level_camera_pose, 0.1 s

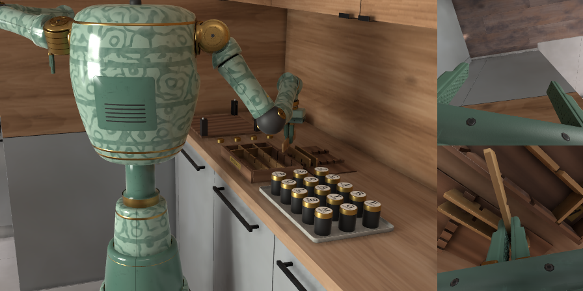R 268 585 1940, 4 100 1, -93 3 37, 5. L -596 371 2157, 0 100 0, -100 0 6, 110. Base. Camera 674, 0 30 95, 100 -1 0
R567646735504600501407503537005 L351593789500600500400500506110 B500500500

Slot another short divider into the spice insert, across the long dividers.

R559647734504600501420503559000
